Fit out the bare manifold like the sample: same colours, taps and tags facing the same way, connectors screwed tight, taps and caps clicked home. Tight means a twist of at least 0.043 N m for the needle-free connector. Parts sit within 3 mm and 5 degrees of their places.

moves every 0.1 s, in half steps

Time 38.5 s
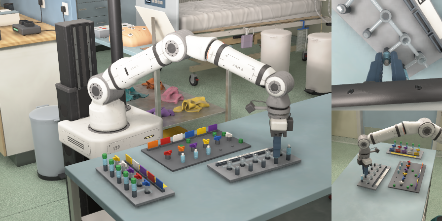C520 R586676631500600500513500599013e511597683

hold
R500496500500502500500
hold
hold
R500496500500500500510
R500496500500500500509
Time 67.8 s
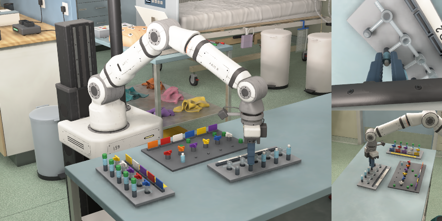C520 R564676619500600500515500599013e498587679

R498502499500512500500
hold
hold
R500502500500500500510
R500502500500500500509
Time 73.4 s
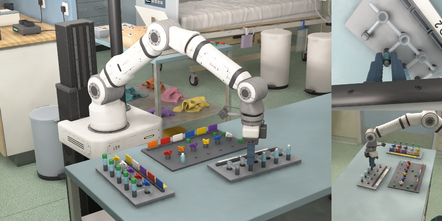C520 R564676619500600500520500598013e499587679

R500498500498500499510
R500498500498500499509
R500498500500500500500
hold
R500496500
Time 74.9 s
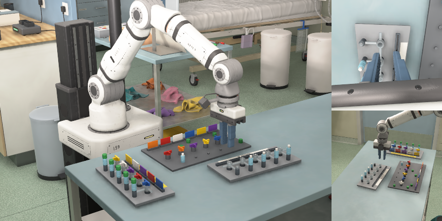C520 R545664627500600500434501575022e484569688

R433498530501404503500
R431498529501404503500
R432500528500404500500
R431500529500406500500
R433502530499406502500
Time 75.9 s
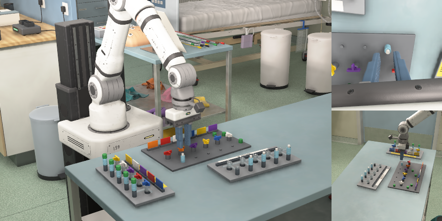C520 R512671640500600500424500434022e466557699

R497520503
R500508500
hold
hold
R500514500
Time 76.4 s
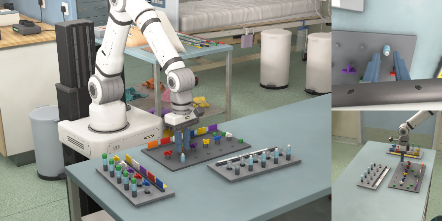C520 R512674640500600500426500433022e467557698

R500530500
R500538500
R500536500
R499524502
R500510500
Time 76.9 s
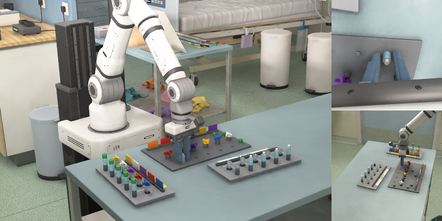C520 R512682640500600500426500433022e470560694

hold
R500502500
R500500500500500500478
hold
hold
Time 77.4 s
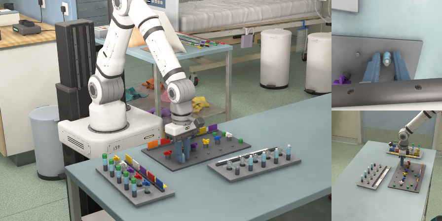C520 R512682640500600500426500433018e470560694

hold
hold
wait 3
R500494500
R500488500
R500478500
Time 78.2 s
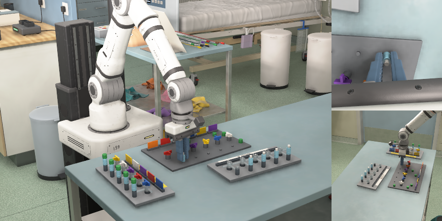C520 R512681640500600500426500433013e469560695

R500468500500498500500
R507450494500486500500
R518442487500468500500
R535454477499438502500
R549474467499412502500
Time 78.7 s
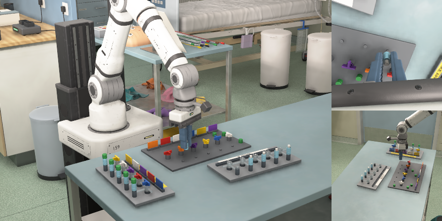C520 R516669637500600500445500416013e468558698

R558490460500400500500
R558498460500396500500
R558500460500394500500
R560500461500394500500
R558500460498396499500
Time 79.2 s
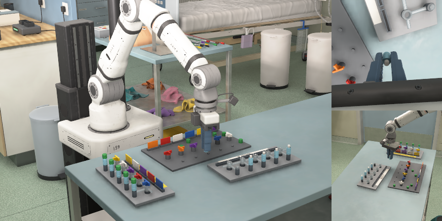C520 R532668627500600501537501407013e478566689

R558500460498396499500
R558500460500394500500
R558502460500394500500
R555506461498400499500
R550508465498410499500
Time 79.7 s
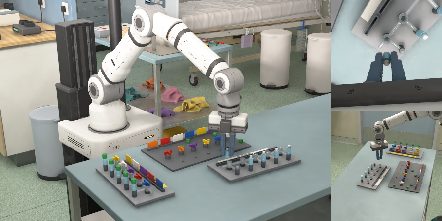C520 R547669617500600500597500478013e488577681

R535514475500434500500
R520520486500462500500
R508514495498484499500
hold
hold
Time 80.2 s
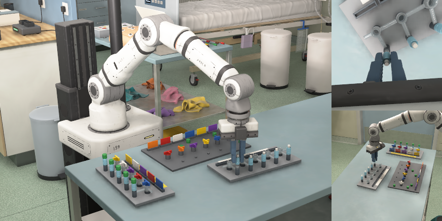C520 R553672613500600500599500511013e492583677

hold
R499506502500504500500
R499512502500510500500
R499514502
R500512500
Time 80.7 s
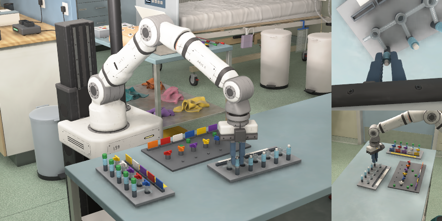C520 R553674613500600500600500507013e492583677

R500508500
R500508500500504500500
R499508502502524501500
R499506502502548501500
R499504502501574498500
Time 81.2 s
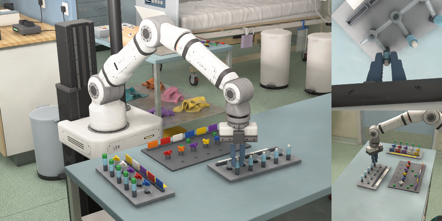C520 R553675613500600500599500489013e493584677

R499504502501594498500
R499504502502604501500
R499504502502606501500
R499502502501604498500
R499502502501604498500
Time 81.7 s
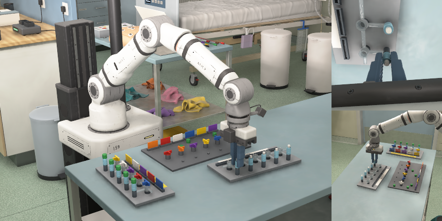C520 R553675613500600500552500415013e493583677

R499502502500606500500
R499502502500606500500
R499502502501604498500
R499502502501604498500
R499502502501604498500
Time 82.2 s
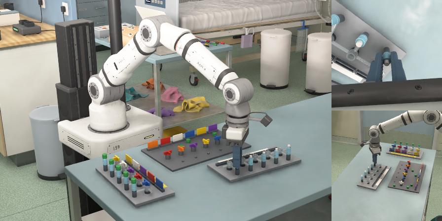C520 R553675613500600500459500409013e493583677

R499502502503604499500
R499502502503606499500
R499502502500606500500
R499502502500604500500
R499502502501604498500
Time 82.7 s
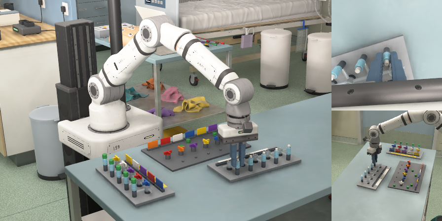C520 R553675613500600500402500481013e493584677

R499500502501604498500
R499500502501604498500
R499500502501604498500
R499500502500604500500
R499500502500604500500
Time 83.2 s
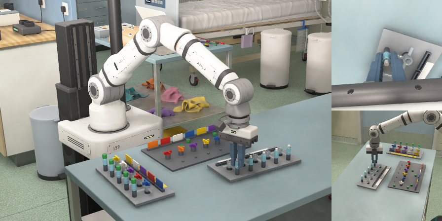C520 R553675613500600500429500570013e493584677

R499500502501604498500
R499500502501606498500
R499500502501602498500
R499500502500584500500
R499500502500564500500
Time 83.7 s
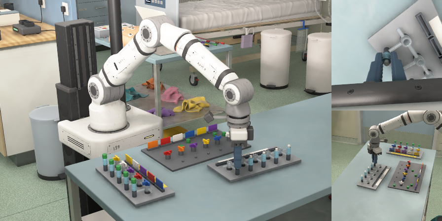C520 R553676613500600500505500600013e493584677

R499500502500536500500
hold
hold
R499500502500500500510
R499500502500500500509
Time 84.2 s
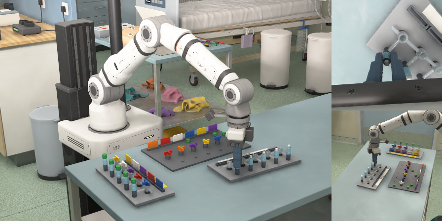C520 R553676613500600500527500596013e493584677

hold
R500500500500496500500
R500498500500476500500
R500498500500450500500
R500498500500422500500
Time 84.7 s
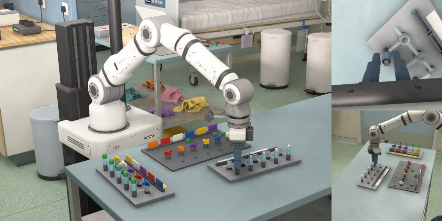C520 R553676613500600500509500600022e493584677

R500498500500402500500
R500500500499394502500
R500500500499392502500
R500500500500392500500
R498500499500392500500
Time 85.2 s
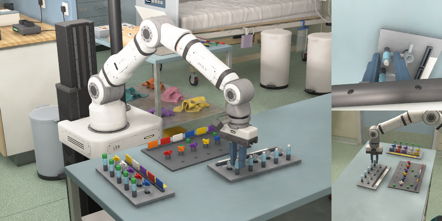C520 R553676613500600500424500565022e493584677

R498498499500392500500
R499498502499392502500
R500500500499392502500
R500500500500392500500
R500500500500392500500
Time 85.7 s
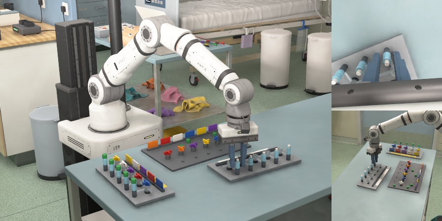C520 R553676613500600500404500471022e493584677

R499498502499396502500
R499498502499412502500
R500500500500434500500
R500500500500464500500
R500500500500488500500
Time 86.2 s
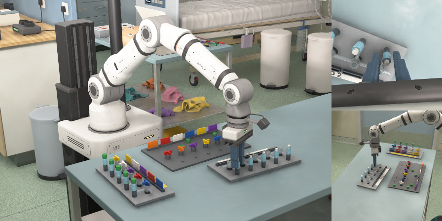C520 R553676613500600500445500416022e493584677

hold
R500500500500500500478
hold
hold
hold
